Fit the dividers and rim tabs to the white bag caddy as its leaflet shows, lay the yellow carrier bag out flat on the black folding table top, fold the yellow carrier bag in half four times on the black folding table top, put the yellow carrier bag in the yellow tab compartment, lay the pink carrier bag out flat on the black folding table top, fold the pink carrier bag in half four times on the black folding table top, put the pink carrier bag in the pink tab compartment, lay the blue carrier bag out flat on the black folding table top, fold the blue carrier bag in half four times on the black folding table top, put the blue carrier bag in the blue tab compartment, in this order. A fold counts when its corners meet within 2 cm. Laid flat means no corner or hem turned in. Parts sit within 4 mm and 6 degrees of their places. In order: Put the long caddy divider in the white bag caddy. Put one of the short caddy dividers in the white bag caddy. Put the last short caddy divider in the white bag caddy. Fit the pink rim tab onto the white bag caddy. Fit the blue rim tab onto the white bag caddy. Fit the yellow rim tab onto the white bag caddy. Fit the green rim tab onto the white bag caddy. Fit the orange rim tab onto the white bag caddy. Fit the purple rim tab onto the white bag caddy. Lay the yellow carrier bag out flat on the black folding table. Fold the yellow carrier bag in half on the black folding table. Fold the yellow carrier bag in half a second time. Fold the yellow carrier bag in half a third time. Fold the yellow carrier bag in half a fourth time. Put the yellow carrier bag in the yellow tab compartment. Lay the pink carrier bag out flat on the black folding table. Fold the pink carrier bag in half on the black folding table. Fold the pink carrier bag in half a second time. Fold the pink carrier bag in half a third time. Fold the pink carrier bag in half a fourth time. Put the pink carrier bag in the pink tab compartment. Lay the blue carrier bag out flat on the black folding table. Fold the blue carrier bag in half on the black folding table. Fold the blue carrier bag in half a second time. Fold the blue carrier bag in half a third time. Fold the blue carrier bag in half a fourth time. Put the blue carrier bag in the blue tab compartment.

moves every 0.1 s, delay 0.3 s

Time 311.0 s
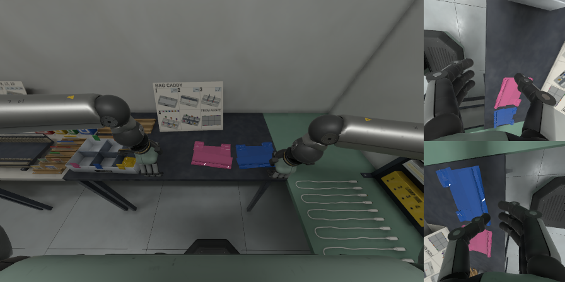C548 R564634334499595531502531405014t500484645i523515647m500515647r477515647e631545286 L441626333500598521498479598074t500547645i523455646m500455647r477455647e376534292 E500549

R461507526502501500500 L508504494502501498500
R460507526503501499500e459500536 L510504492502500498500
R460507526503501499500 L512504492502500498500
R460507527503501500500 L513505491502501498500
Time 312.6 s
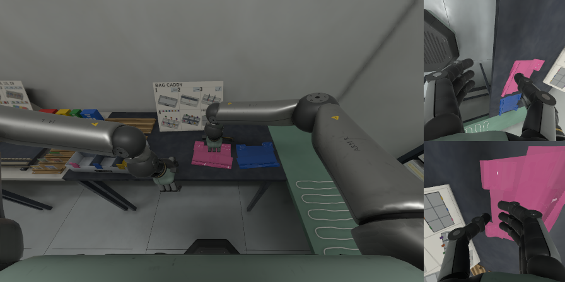C548 R501649378502591541498541409014t500484645i523515647m500515647r477515647e564554325 L460635322512594533498467594074t500547645i523455646m500455647r477455647e383541300 E500549

R502512500 L504501497501500500500
R501505499 L502499498
hold
R501500499 L501499499
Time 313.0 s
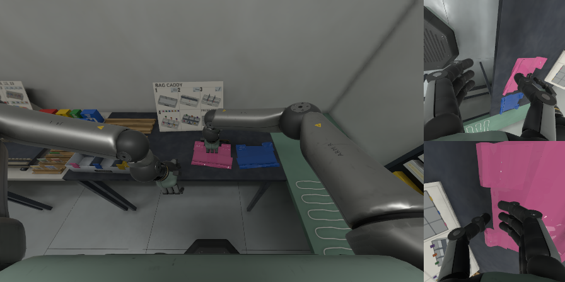C548 R498659383501591542498542409014t500484645i523515647m500515647r477515647e557561324 L462637320513593534498466594074t500547645i523455646m500455647r477455647e385542302 E500549

hold
Rr500501500
hold
L502499499
hold
L502499500
hold
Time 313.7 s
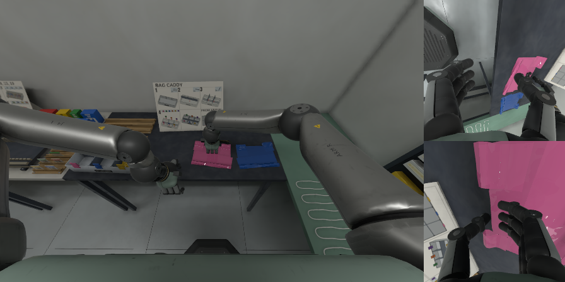C548 R498660383501590543498543410013t500484645i523515646m500515646r477514646e557562324 L463637320513593534498466594074t500547645i523455646m500455647r477455647e386542302 E500549

Rr500502500
hold
hold
R501500499r500501501
